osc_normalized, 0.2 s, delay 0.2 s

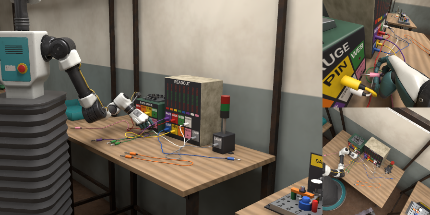R 358 -528 879, 36 -33 -87, -67 -74 0, 1, tips 15 34 106, 23 57 108, 6 45 63, -10 43 56, -22 42 51. Base. Camera -1635 -870 1435, 97 13 -21, 13 -99 0

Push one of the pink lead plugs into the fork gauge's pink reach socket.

[0.009, -0.006, 0.000, 0.000, 0.000, 0.000, 1.00, 0.000, 0.007, 0.000, 0.007, -0.006, -0.007, 0.000, 0.000, 0.000, 0.000, 0.000, 0.000, 0.000, 0.000, 0.000, 0.000, 0.000, 0.000]
